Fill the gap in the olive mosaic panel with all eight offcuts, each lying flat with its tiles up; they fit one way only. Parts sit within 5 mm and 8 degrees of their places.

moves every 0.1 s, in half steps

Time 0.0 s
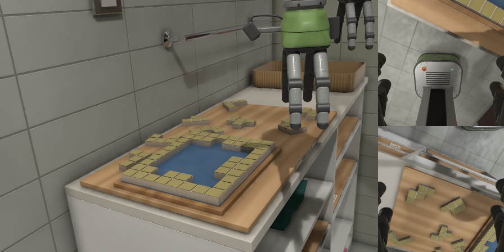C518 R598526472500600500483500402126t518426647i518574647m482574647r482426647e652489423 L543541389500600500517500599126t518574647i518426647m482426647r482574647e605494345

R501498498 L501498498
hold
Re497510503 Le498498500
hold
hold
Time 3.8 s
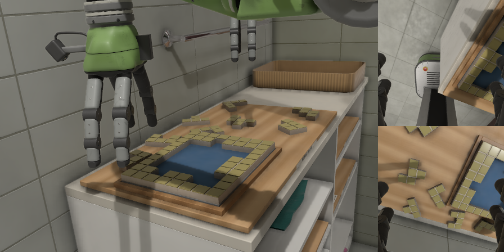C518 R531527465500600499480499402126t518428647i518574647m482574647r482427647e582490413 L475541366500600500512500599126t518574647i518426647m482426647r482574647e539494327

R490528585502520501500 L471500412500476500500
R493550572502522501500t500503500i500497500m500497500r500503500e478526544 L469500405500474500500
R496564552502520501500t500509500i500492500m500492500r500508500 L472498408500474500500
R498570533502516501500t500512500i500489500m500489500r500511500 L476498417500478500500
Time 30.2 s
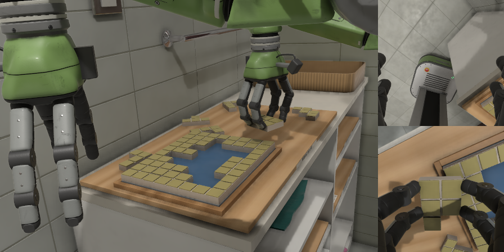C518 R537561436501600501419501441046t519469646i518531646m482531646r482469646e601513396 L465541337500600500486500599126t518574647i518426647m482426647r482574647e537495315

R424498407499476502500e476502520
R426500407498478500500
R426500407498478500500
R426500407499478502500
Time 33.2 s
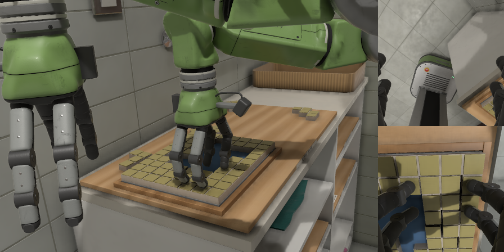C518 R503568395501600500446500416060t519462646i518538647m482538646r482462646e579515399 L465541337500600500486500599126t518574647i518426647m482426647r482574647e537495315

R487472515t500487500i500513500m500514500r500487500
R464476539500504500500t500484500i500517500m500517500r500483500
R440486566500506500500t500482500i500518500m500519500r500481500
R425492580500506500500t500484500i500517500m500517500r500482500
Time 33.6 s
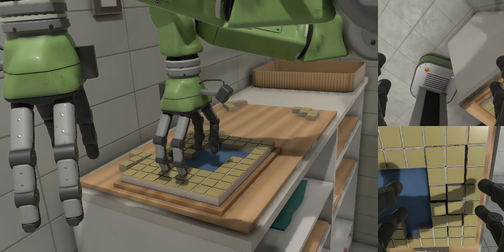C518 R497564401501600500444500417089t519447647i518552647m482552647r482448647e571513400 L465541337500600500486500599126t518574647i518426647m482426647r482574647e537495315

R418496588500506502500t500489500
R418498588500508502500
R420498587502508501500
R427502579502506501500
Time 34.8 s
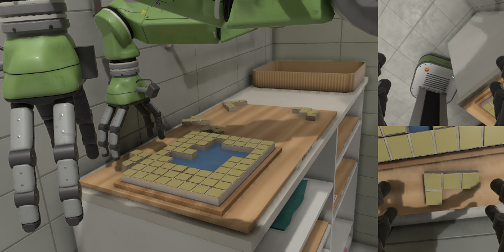C518 R465568435500600500437500423118t519433647i518567647m482566647r482433647e540499415 L465541337500600500486500599126t518574647i518426647m482426647r482574647e537495315

hold
R504512499
R506524501
R504528501
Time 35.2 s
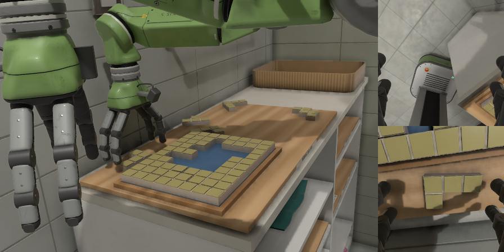C518 R466571435500600500437500423118t519433647i518567647m482566647r482433647e540500415 L465541338500600500486500599126t518574647i518426647m482426647r482574647e537495315

R502522500
R501512498
R503504497t500503500i500498500m500497500r500502500
Rt500509500i500492500m500492500r500508500
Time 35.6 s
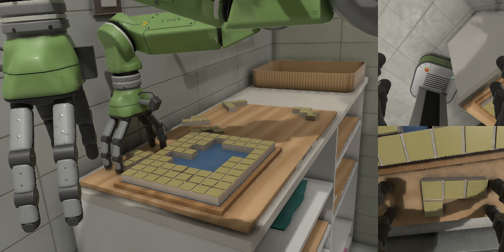C518 R466574435500600500437500423117t519434647i518567647m482566647r482433647e540500415 L465541338500600500486500599126t518574647i518426647m482426647r482574647e537495315

Rt500512500i500489500m500488500r500512500
Ri500489500m500488500r500511500
Rt500506500i500489500m500488500r500511500
Rt500504500i500489500m500488500r500511500
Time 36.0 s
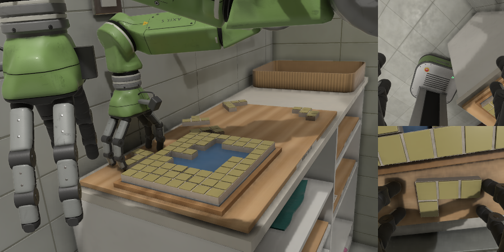C518 R466574435500600500437500423093t519445647i518555647m482552647r482446647e540500415 L465541338500600500486500599126t518574647i518426647m482426647r482574647e537495315

Rt500505500i500489500m500488500r500511500
Rt500506500i500489500m500488500r500511500
Rt500508500i500489500m500488500r500512500
Rt500508500i500501500m500488500r500499500
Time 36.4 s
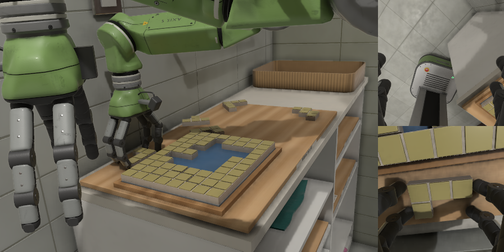C518 R466574435500600500437500423076t519452647i518544647m482538647r482457647e540500415 L465541338500600500486500599126t518574647i518426647m482426647r482574647e537495315

Rt500509500m500488500r500499500
Rt500496500m500488500
Ri500500499m500488500
Ri500501500m500488500
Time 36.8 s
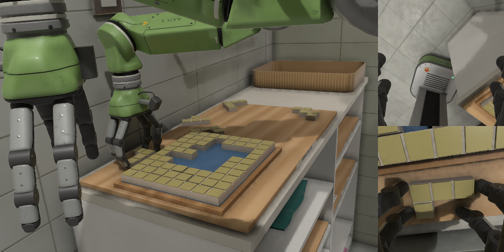C518 R466574435500600500437500423079t519452647i518547647m482524647r482456647e540500415 L465541338500600500486500599126t518574647i518426647m482426647r482574647e537495315

Rt500505500i500496500m500497499r500504500
Rt500513499i500487499m500492496r500514498
Rt500505500i500495500m500496500r500504500
Rt500499500i500501500m500497501r500498500
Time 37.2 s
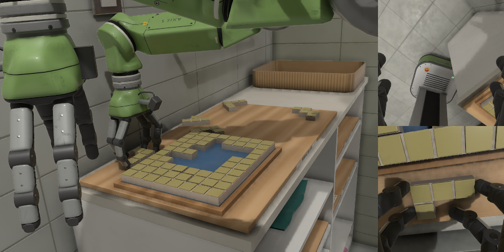C518 R466574435500600500437500423074t519457647i518547647m482517645r482460646e540500415 L465541338500600500486500599126t518574647i518426647m482426647r482574647e537495315

Rr500497500
Rt500506500i500494500m500498499r500508499
Rt500513499i500484499m500490495r500518498
Rt500518497i500475497m500482491r500525495
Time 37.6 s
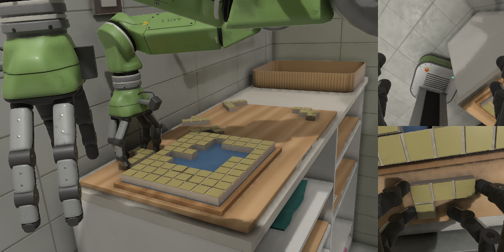C518 R466574435500600500437500423074t519458647i518548646m482513645r482462646e540500415 L465541338500600500486500599126t518574647i518426647m482426647r482574647e537495315

Ri500472497r500522496
Ri500472497m500491496r500519496
R502494500t500512499m500498500r500517497
R502480500
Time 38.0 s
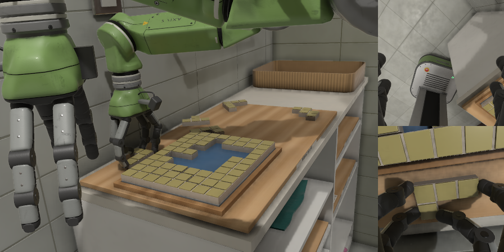C518 R466574435500600500437500423072t519462646i518550646m482500639r482466646e540500415 L465541338500600500486500599126t518574647i518426647m482426647r482574647e537495315

R504464499502502500500
R512450497502512500500
R521442493502526501500
R542450488506546501500
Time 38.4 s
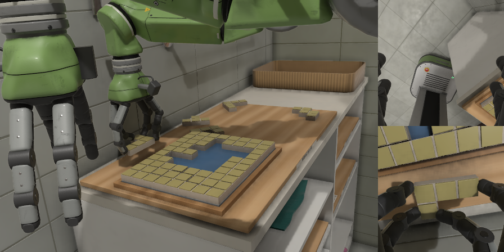C518 R467566435500600501432500427072t518461646i518550646m482500639r482466646e543501414 L465541338500600500486500599126t518574647i518426647m482426647r482574647e537495315

R566464484508562498500
R586480479507568496500
R597494477507570496500
R602500478507570494500
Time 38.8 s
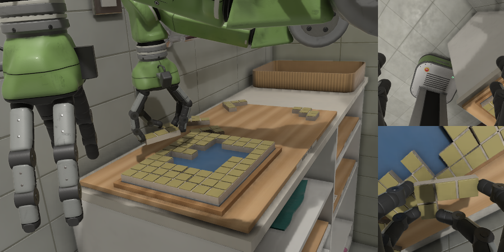C518 R484559431502600506405504470072t518461646i518550646m482500639r482466646e558509408 L465541337500600500486500599126t518574647i518426647m482426647r482574647e537495315

R602500478506570492500
R602502478506566492500
R602504478504562493500
R598506479504562493500
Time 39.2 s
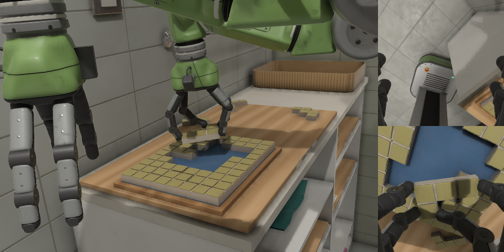C518 R506560426509599507402508519072t518461646i518550646m482500640r482466646e574514404 L465541337500600500486500599126t518574647i518426647m482426647r482574647e537495315

R588512481502560491500
R563518487502548491500
R537522491501534494500
R517516496501518496500
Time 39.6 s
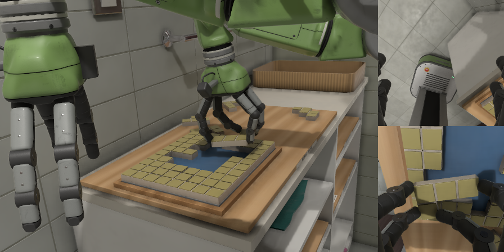C518 R520563423516599504416512552072t518461646i518550646m482500640r482466646e584516402 L465541337500600500486500599126t518574647i518426647m482426647r482574647e537495315

hold
hold
Re504482501
Re500486500
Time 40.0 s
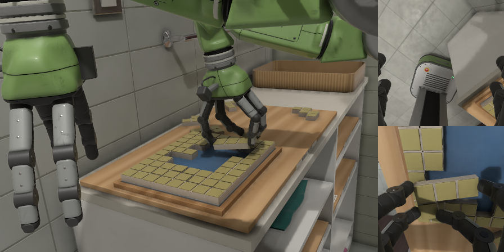C518 R521564423517598504417512554072t518462646i518550646m482500640r482466646e584515402 L465541338500600500486500599126t518574647i518426647m482426647r482574647e537495315

hold
hold
R498500500502508501500
R492502502502516501500
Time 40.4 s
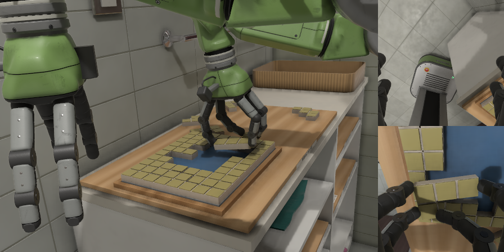C518 R521564423517598504418512556072t518461646i518550646m482500640r482466646e584515402 L465541338500600500486500599126t518574647i518426647m482426647r482574647e537495315

R492504502502516501500
R494506501502512501500
R496510501
R500514500
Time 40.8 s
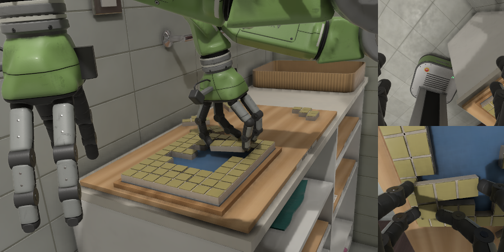C518 R519565423517598504424510564072t518462646i518550646m482500640r482466646e583516402 L465541338500600500486500599126t518574647i518426647m482426647r482574647e537495315

R504516499
R502514500
hold
Rt500509499i500478499r500513498
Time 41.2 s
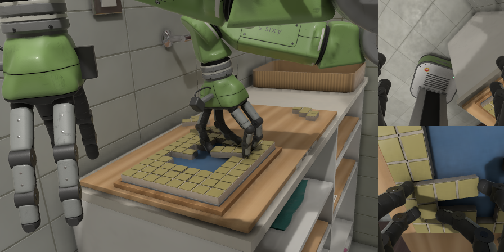C518 R519569423517598504424510564072t518461646i518550646m482500640r482466646e583517402 L465541337500600500486500599126t518574647i518426647m482426647r482574647e537495315

Rt500503500i500493500m500499500r500504499
Rt500499500i500501500m500501500r500499500
Rt500499500i500501500r500499500
R502500500t500498500i500501500m500503500r500498500
Rt500497500i500501500r500498500
Rt500494500i500505500m500510502r500494500
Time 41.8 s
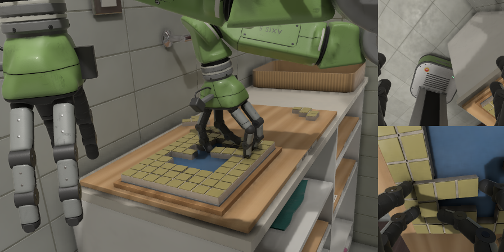C518 R519569423517598504423510564078t518459647i518553646m482502640r482463646e583517402 L465541337500600500486500599126t518574647i518426647m482426647r482574647e537495315

Rt500490500i500510500m500525505r500489500
Rt500486500i500515500m500537506r500484500
Rt500487500i500514500m500541505r500484500
Rt500493500i500507500m500533502
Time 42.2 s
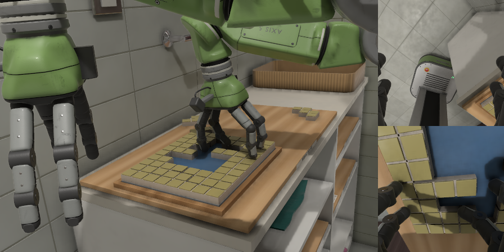C518 R519569423517598504423510564106t518445647i518567647m482536646r482448647e583517402 L465541337500600500486500599126t518574647i518426647m482426647r482574647e537495315

Rt500498500i500501500m500521500
Ri500497500m500511500
Ri500496500m500506500
R502496500t500507500i500498500m500497500r500503500
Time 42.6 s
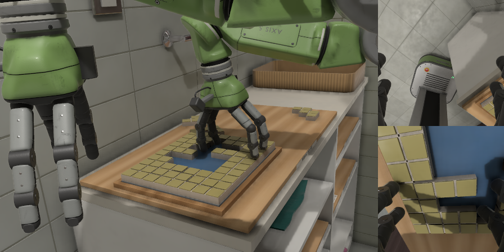C518 R519569423517598504423510564108t518443647i518567647m482556647r482443647e583517402 L465541337500600500486500599126t518574647i518426647m482426647r482574647e537495315

R502482500t500513500i500493500m500489500r500508500
R504466507500498500500t500510500i500489500r500512500
R506464535500492502500i500488500m500488500r500512500
R510470566501484504500t500502500i500488500m500488500r500512500
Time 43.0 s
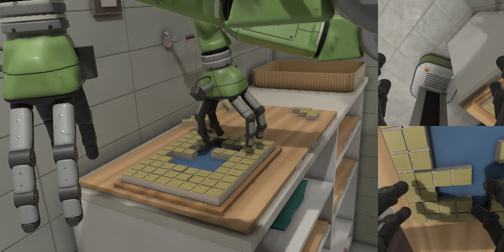C518 R519563427516599505422510562086t518454647i518557647m482546647r482453647e583515403 L465541337500600500486500599126t518574647i518426647m482426647r482574647e537495315

R511482590499476504500i500488500m500488500r500512500
R513492604499472504500t500504500i500488500m500488500r500512500
R515498612499472504500t500506500i500488500m500488500r500512500
R515500612499470506500t500507500i500488500m500489500r500512500
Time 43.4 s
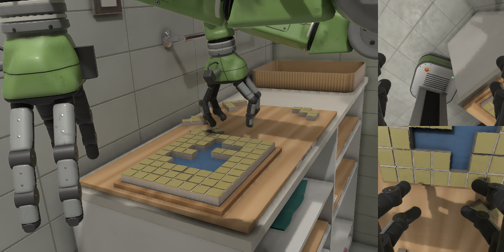C518 R522561448511599506411508545069t518458647i518543647m482532647r482467647e581514407 L465541338500600500486500599126t518574647i518426647m482426647r482574647e537495315

R513498612499468506500t500510500i500488500m500494500r500505500
R513498612499470506500t500512500i500488500m500496500r500505500
R515498612499470506500t500512500i500488500
R515498612499470506500t500502499i500496499m500495499r500506499
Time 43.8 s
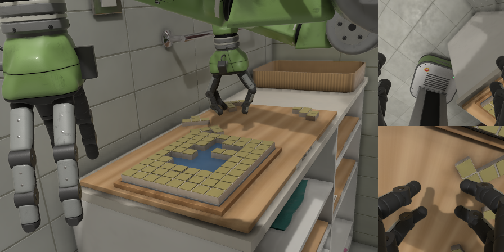C518 R524561470506600506404504526046t518469647i518531647m482525647r482474647e577513417 L465541338500600500486500599126t518574647i518426647m482426647r482574647e537495315

R515498612499470506500t500506498i500490498m500489497r500512497
R512498610499470504500t500501500i500499500m500499500r500501500
R512500610499470504500t500508499i500492498m500494498r500506498
R511500606499472504500t500500501i500501501m500506502r500494502
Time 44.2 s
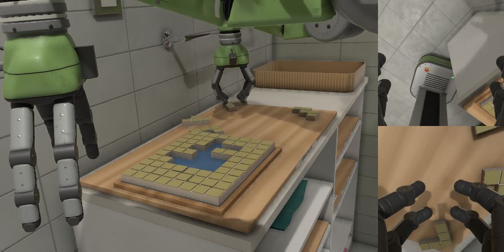C518 R527562497500600504400500501032t518475646i518523646m482519646r482480645e572508432 L465541338500600500486500599126t518574647i518426647m482426647r482574647e537495315

R511506596499476504500t500501501m500505501
R509514580499478504500
R506524552499484504500
R504526526500490502500r500499500
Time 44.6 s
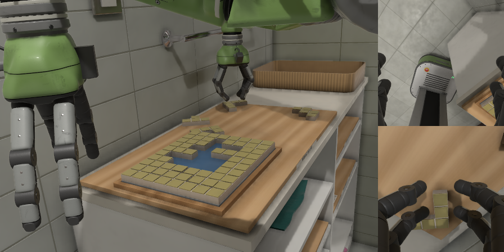C518 R529565515497600501401497485032t518476647i518524646m482524647r482476647e569501446 L465541338500600500486500599126t518574647i518426647m482426647r482574647e537495315

R502516508
hold
hold
hold
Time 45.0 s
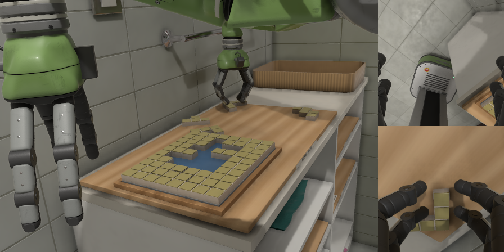C518 R530568517497600502401498483032t518476647i518524646m482524647r482476647e569501447 L465541338500600500486500599126t518574647i518426647m482426647r482574647e537495315

hold
hold
hold
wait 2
R499512496
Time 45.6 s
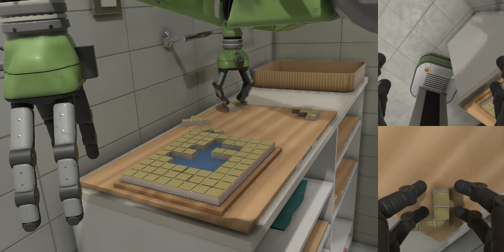C518 R529568517497600502401498483032t518476647i518524646m482524647r482476647e569501447 L465541338500600500486500599126t518574647i518426647m482426647r482574647e537495315

R500526498
R501530498
R501526498
R501514498
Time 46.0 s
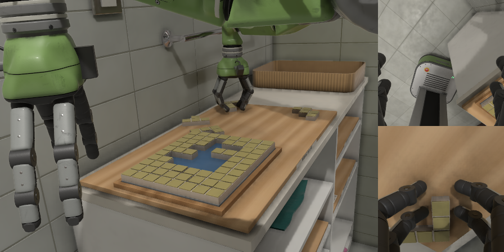C518 R529573516497600502401498483032t518476647i518524646m482524647r482476647e568501448 L465541338500600500486500599126t518574647i518426647m482426647r482574647e537495315

R501502498
hold
Rt500504500i500497500m500497500r500503500
Rt500506500i500495500m500495500r500506500
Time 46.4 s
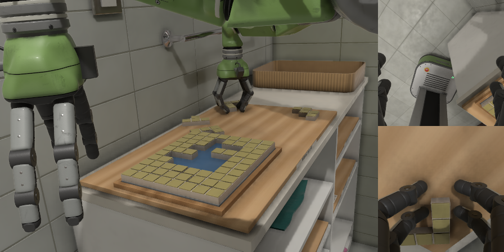C518 R529575517497600502401498483029t518478647i518523647m482523647r482477647e568501448 L465541338500600500486500599126t518574647i518426647m482426647r482574647e537495315

Rt500506500m500495500
Rt500506500i500495500m500495500r500506500
Ri500495500m500495500r500506500
Rt500501500i500498500m500499500r500502500
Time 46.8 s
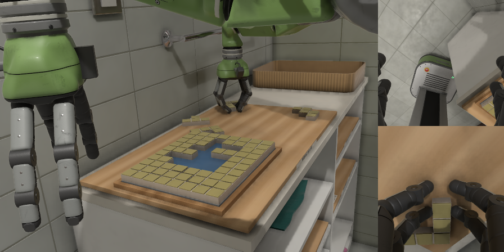C518 R529574517497600502401498483016t518485647i518517647m482519647r482482648e568501448 L465541338500600500486500599126t518574647i518426647m482426647r482574647e537495315

Rt500504498i500495498m500493498r500507497
Rt500508496i500490496m500487495r500513494
R503498497t500511495i500486494m500482493r500518492
R509498494t500510495i500486493m500479491r500520491
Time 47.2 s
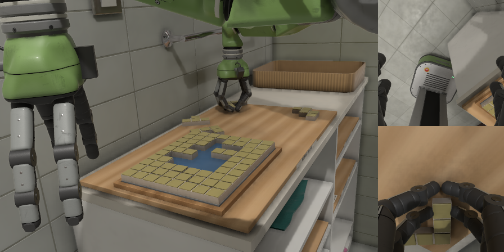C518 R529575516497600502401498483001t518492644i518509643m482519647r482483646e569501448 L465541338500600500486500599126t518574647i518426647m482426647r482574647e537495315

R516496490i500490495r500520491
R521496485t500501500i500497499m500484494r500516494
R526498481t500494502i500507503m500494498r500506498
R525498484t500494503i500509504m500496499r500504499
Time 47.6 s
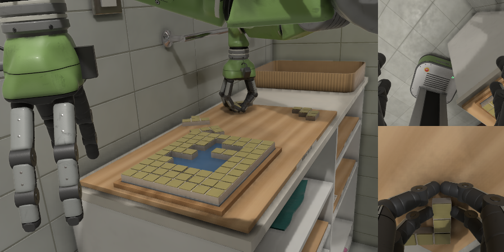C518 R533575514497600502401497483000t518492643i518507642m482519646r482483646e572504444 L465541338500600500486500599126t518574647i518426647m482426647r482574647e537495315

R518498488
R510498491t500502499i500497499m500488496r500512496
Rt500506497i500491496m500484494r500515494
R501498498t500502499i500496498m500489496r500510496
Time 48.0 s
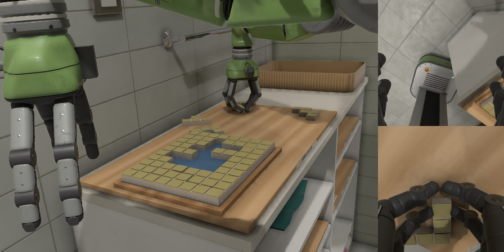C518 R536575512497600502401497483000t518492643i518507643m482519646r482483646e573506442 L465541338500600500486500599126t518574647i518426647m482426647r482574647e537495315

Rt500491502i500508502m500498499r500500499
Rt500484503i500516504m500505500r500494500
Ri500515503m500506500r500493500
Rt500492501m500506500r500493500
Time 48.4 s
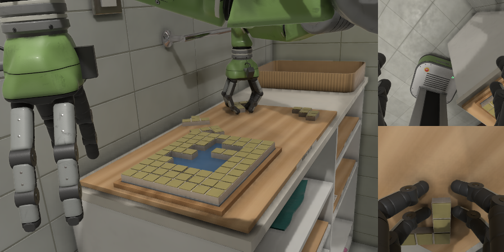C518 R536575512497600502401498483025t518479646i518520646m482522646r482479646e573506442 L465541338500600500486500599126t518574647i518426647m482426647r482574647e537495315

Rm500503501r500497501
Rm500501500r500499500
R501496498
R501486498m500499500
R502474501
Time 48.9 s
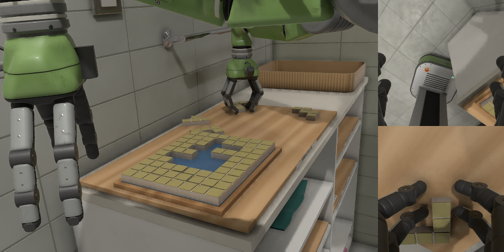C518 R535574512497600502401497483032t518476646i518524646m482525647r482475646e573506442 L465541338500600500486500599126t518574647i518426647m482426647r482574647e537495315

R499468513498500499500
R496466526497500497500
R494478528497500497500
R496490526497500497500
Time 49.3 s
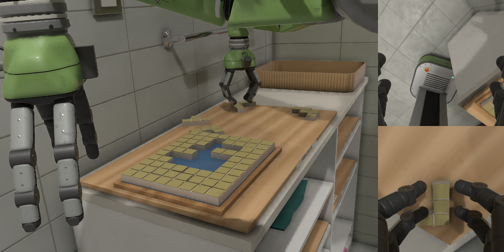C518 R535568517499600500401499483032t518476646i518524646m482524647r482475646e571501448 L465541338500600500486500599126t518574647i518426647m482426647r482574647e537495315

R499496515
hold
hold
hold
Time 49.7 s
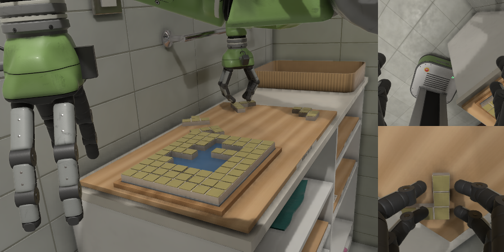C518 R534568519500600499401500483032t518476646i518524646m482524647r482475646e570499450 L465541338500600500486500599126t518574647i518426647m482426647r482574647e537495315

hold
hold
R500512498502502500500
R500524498
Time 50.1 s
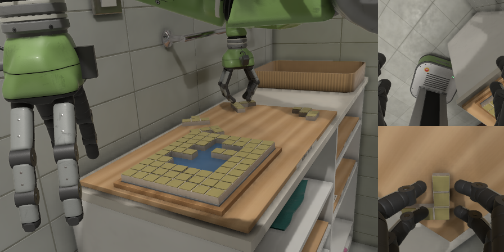C518 R534569519500600500401500484032t518476646i518524646m482524647r482475646e569499450 L465541338500600500486500599126t518574647i518426647m482426647r482574647e537495315

R501528498
R501522498t500502500i500498500m500497499r500502500
R501512498t500504500i500496500m500495499r500504500
Rt500504500m500495500r500504500
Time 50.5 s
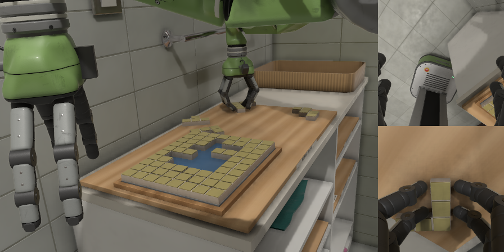C518 R534574519500600500401500484029t518477646i518523646m482522646r482477646e569499451 L465541338500600500486500599126t518574647i518426647m482426647r482574647e537495315

Rt500504500i500496500m500496500r500504500
Rt500504500i500496500m500496500r500504500
Rt500504500i500496500m500495500r500504500
Rt500499500i500501500m500499500r500500501
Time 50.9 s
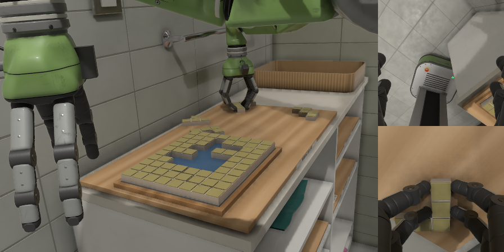C518 R534574519500600500401500484022t518481647i518519647m482519647r482480647e569499451 L465541338500600500486500599126t518574647i518426647m482426647r482574647e537495315

Rt500505498i500492497m500492497r500508497
Rt500511496i500484494m500484494r500516494
Rt500515494i500479492m500479491r500522491
R501494498
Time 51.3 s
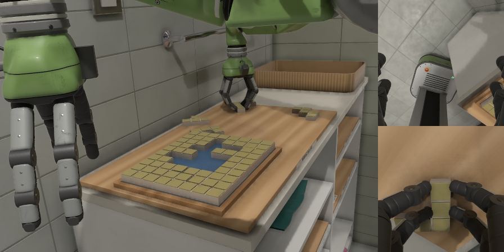C518 R534574519500600500401500484019t518482646i518518646m482517646r482482646e569499451 L465541338500600500486500599126t518574647i518426647m482426647r482574647e537495315

R501480498
R503462497
R502446491500494500500
R498436484499486502500
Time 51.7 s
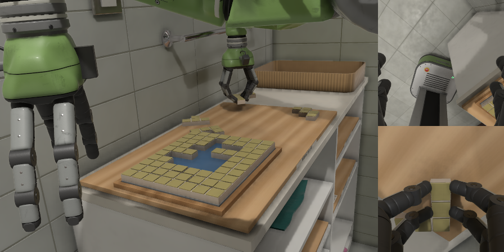C518 R534567519500600500402500482019t518482646i518518646m482517646r482482646e570499449 L465541338500600500486500599126t518574647i518426647m482426647r482574647e537495315

R493440461499466502500
R488454435499444502500
R484474409497432503500
R479488396497430503500
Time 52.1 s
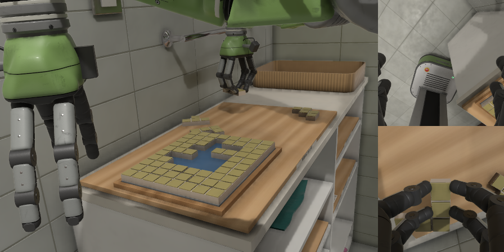C518 R531557503497600499418497443019t518482646i518518646m482517646r482482646e572503440 L465541338500600500486500599126t518574647i518426647m482426647r482574647e537495315

R477498388497428503500
R477500388495428503500
R477500388493428504500
R477500388494428501500
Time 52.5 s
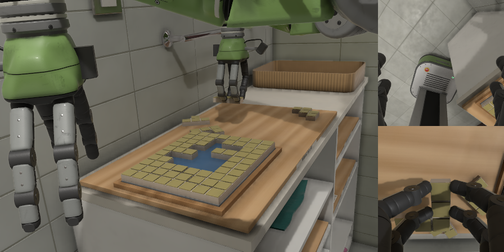C518 R525557479497600494458493409019t518482646i518518646m482517646r482482646e575507425 L465541338500600500486500599126t518574647i518426647m482426647r482574647e537495315

R477500388494428501500
R477500388494428499500
R477500388494428499500
R477498388494428499500
